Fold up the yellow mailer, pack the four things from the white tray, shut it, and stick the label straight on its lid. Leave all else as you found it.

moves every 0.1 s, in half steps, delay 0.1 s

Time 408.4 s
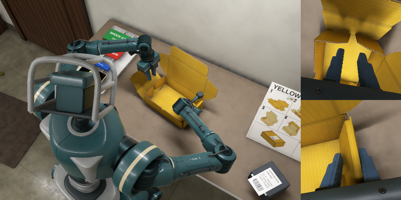C558 R544835443536584541575500434030e557772355 L492812476510599490566500575024e411765480

R501498496500500500490
R505494495
R507492496500500500490
R505492497500500500491
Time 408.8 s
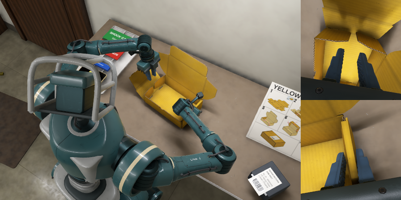C558 R544835443536584541575500434019e557771355 L492812476510599490566500575024e411765480

R505494495499500498492
R505494497499500498492
R505496497500500500492
R502498499500500500493
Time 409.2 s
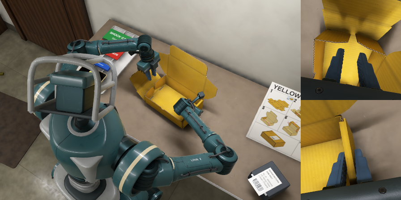C558 R545833442536584541575500434014e558770353 L492812476510599490566500575024e411765480

hold
hold
hold
R500508498499500498510
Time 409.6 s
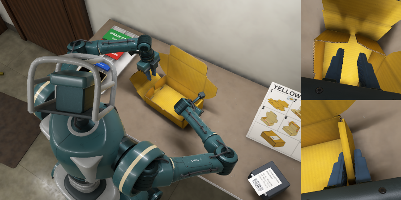C558 R545833442536584541575501434013e558770353 L492812476510599490566500575024e411765480

R500514498495500495500
R499520498495500495493
R499520498495500495500
R499520496495500495500
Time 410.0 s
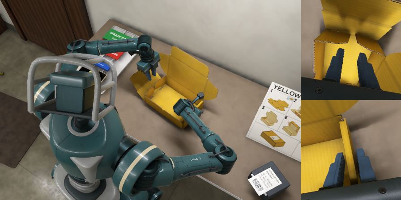C558 R545835441538584540575497434018e558771354 L492812476510599490566500575024e411765480

R499522494495500495500
R499522494497502497491
R499520494496502499491
R499520496496500499492
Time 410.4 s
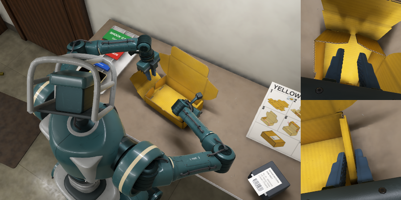C558 R545836441540583539575494434016e557772356 L492812476511599490566500575024e411765480

R499520496497500497493
R499520496497500497493
R499520496495500497494
R499520496495500497494
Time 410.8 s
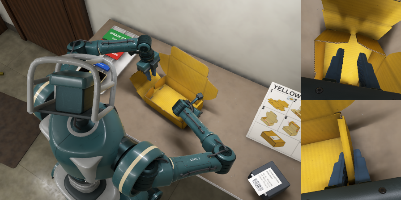C558 R545836441539583539575496434012e557772355 L492812476511599490566500575024e411765480

R499520496495500497495
R499520496495502495495
R499520496495502495495
R499520496495502497495
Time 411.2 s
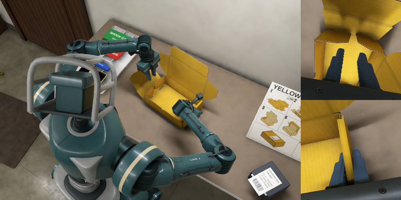C558 R545836441539583539575496434010e557772355 L492812476510599490566500575024e411765480

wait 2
R499526496 L494496509504506499500
R499532496495502495510 L486490517509514496500
R499534496495502495503 L478484526514522495500
R501528496 L472480530516526493500
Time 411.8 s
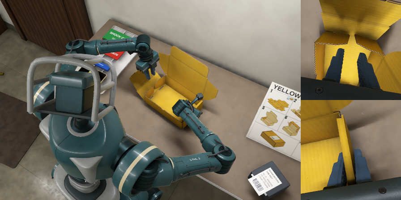C558 R545837441539584538575495434018e557772355 L490811478511599493569497572024e409765481

L471480534518528492500
L474484533519530490500
L479490530518530492500
R502524499502502490509 L481498528518530492500
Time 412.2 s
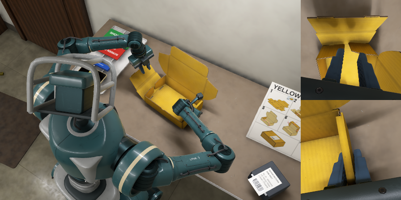C558 R545838441538585536575494435013e557772356 L484807484517598503582484555024e400762482

R500524498497502487500 L486504525518530492500
R500526500495502485500 L486506525518530492500
R500526502 L486506523518530492500
R500528500503502488500 L486506523518530492500
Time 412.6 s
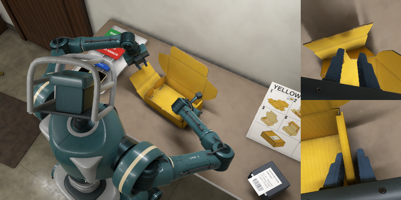C558 R545838440541585533575489435022e556772358 L481806489525596511591473532024e392761482

R500524502504502491500 L486506523518530492500
R500518502 L486504525518530492500
R500510502 L486504523518530492500
R500506500 L486504523517530490500
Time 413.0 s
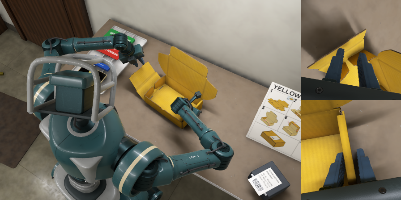C558 R545838440541585532576487436022e556772359 L477807494534592518593465507024e384761480

L487504522517530490500
R500508500 L487504522518530492500
L487504522518530492500
L487504522518530492500
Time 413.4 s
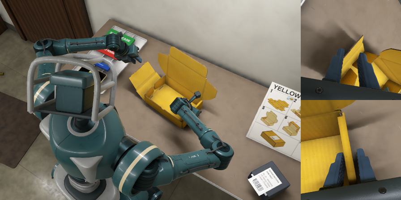C558 R545837441543584533575487435022e556772359 L474808499545587521589459478024e373760477

L485504521519530490500
L485504521519530490500
L485504519518528492500
L488502518516526493500
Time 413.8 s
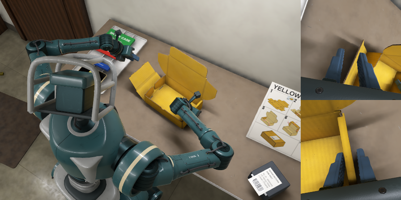C558 R545837441543584533575487435022e556772359 L471809503556580521578458454024e366758474

L491504514512520494500
L493504511509514496500
L497502505505508497500
hold
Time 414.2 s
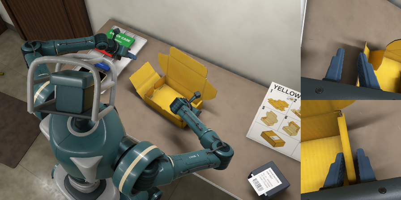C558 R545837441543584533575487435022e556772359 L469809505561577519570459441024e364757473

L502500500500500500500
hold
hold
hold
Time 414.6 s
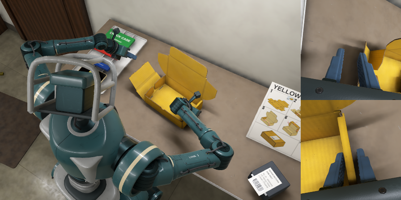C558 R545837441543584533575486435022e556772359 L469809506562576519569459440024e364757473

hold
hold
L498500500
hold
L500502500
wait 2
R498510501508502502500 L506518499497502497503e505498503
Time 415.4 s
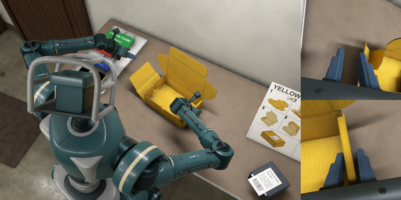C558 R545837441543584533575487435022e556772359 L469809505562576519569459440024e364757473

R495508503513502507488 L515534497495502495511
R495508503514502509500 L521548497494500492500
R495506503514500509483 L522556493494500492512
R498506501509500506500 L524548487494500492500
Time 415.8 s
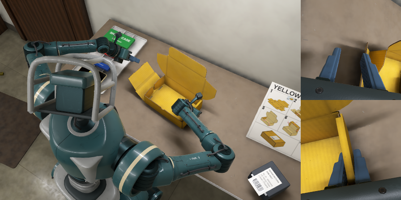C558 R545837441538584538575496434011e557772356 L472817505565574516567454441040e366759474

R498508501506500501500 L527534480495500495514
L534518469
L542508461498502500517
L550496454
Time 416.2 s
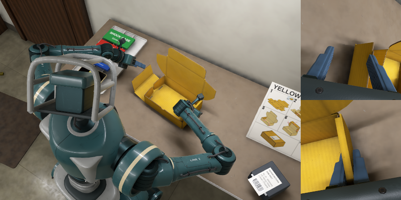C558 R544837441535585540575500434009e557772354 L480822499568572514565450443067e371764475

L552490453500500502500
L555490451501500504500
L555494451503500505500
L555502451504500507500
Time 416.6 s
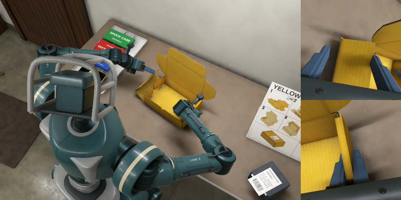C558 R544837441535585540575500434009e557772354 L491820489567573514566451442070e380769477

L552510453506500508500
L549520456506502508500
L542528463504502507500
L531528472503500505500
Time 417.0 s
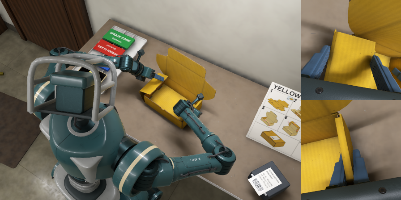C558 R544837441536585540575499434009e557772354 L501821480564575518568457440070e391774477

L522538474501500506500
L514542483
L507544489
hold
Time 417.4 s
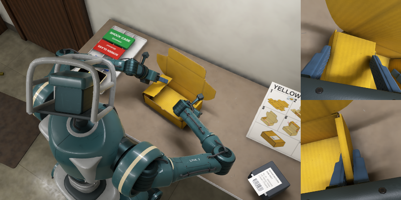C558 R544837441536585540575500434009e557772355 L504820478562575522569461438069e395775477

hold
L499536496
L497528497489502502506
L494520499
L494512501490500498519
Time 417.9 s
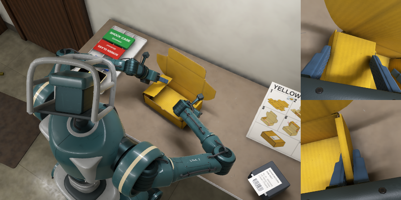C558 R544837441536585540575500434009e557773354 L504820478562576521569461438072e395774477

L491514502
L491518504490500498500
L494524501
L497528497492502498495
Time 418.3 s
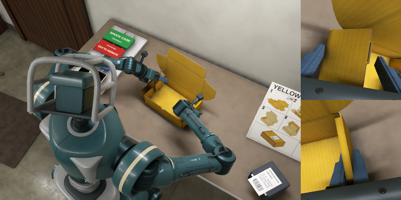C558 R544837441536585540575499434009e557773354 L502820479563575520568459439087e393774477

L502532492
L507536487494500499483
L512538482494500501500
L517538479493502503500
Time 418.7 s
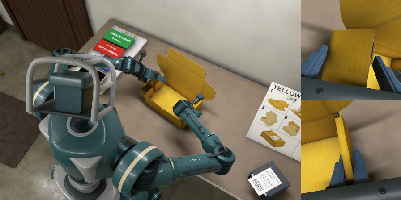C558 R544837441536585539575499434009e557773354 L501821480563575521568460439074e392774477

L515540481
L512540484491502502500
L507542487
hold
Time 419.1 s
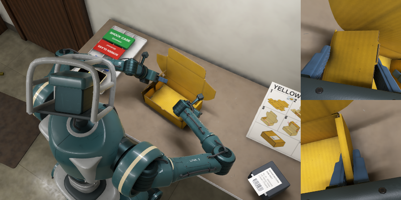C558 R544837441536585540575499434009e557773354 L503821478562575523569462438069e395775477

hold
hold
L502532492
L499520494
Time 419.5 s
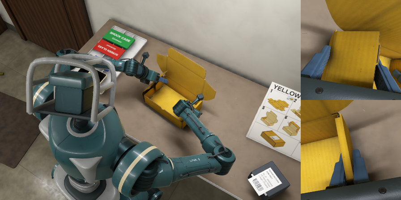C558 R544837441536585540575500434009e557773354 L504821478562575523569462438069e396775477

L497502497488502499500
L491482502488502497500
L483458512491502494500
L473442527494500492500
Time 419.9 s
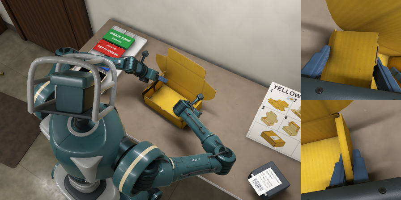C558 R544837441535585540575500434009e557773354 L502816479562576518568459440071e393772478

L459450536494500492500
L450458546494500492495
L440474554494500492500
L435488559492500492500
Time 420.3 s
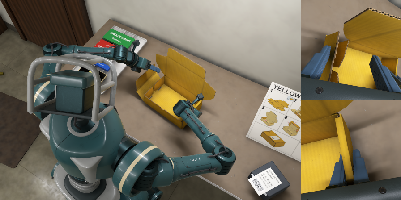C558 R544837441535585540575500434009e557772354 L493808486566574515566453442066e384767478

L435508559492500492500
L444518555494500492500
L457522541496500493500
L471520528495500495500
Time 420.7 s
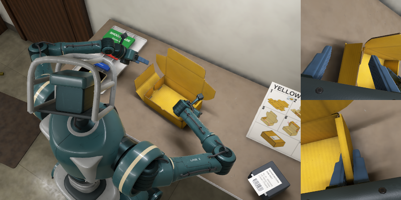C558 R544837441535585540575500434009e557772354 L480810499571570511563445445065e368761475

L484514515
hold
hold
hold
L505516497497500495500
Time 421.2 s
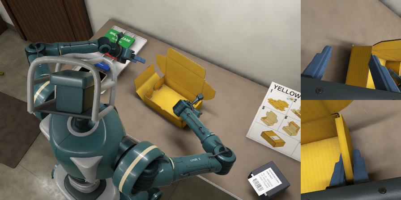C558 R544837441535585540575500434009e557772354 L477812501571569510562444445065e367761474

L508532494494500492500
L513548489490500489500
L520552484489500487500
L528548476489500487500
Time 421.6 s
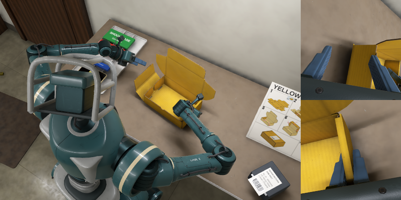C558 R544837441535585540575500434009e557772354 L480819499575565507559437448065e369766473

L536536467490500489500
L546522461
L552512455
L552506453503500505500
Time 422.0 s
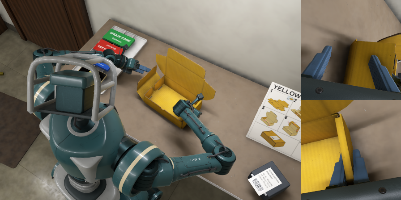C558 R544837441535585540575500434009e557772354 L486825493579561503555431452066e373770473

L550504454506502510500
L547502458513502515500
L542504461518500521494
L536504467521498523500
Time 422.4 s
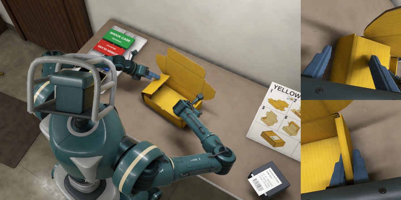C558 R544837441535585540575500434009e557772354 L497825483576565506558437448066e382775474

L531504474521500525500
L523504479518500521500
L518504484513500515500
hold
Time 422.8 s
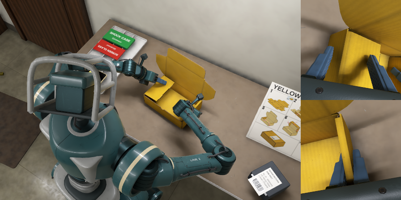C558 R544837441535585540575500434009e557772354 L504825477565575516567455441060e393779475

hold
hold
L503514497508502510496
L503526497516500520485
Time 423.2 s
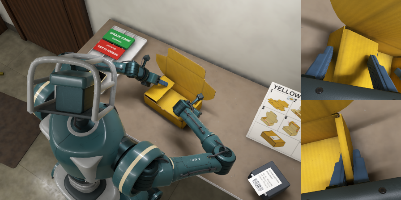C558 R544837441535585540575500434009e557772354 L504825477562576519569459440060e396779475

L500534498521500525500
L500538498522502528480
L499542498522502530500
L499540498518502527490
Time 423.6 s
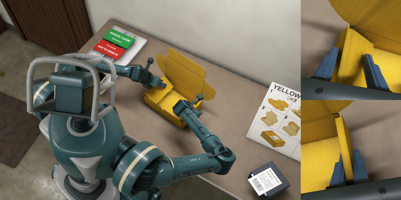C558 R544837441536585540575499434009e557773354 L503830478546582535575486435036e406779475

L499532498510502519490
L496524499504502509490
L499514498499502504492
L499508498498502501490
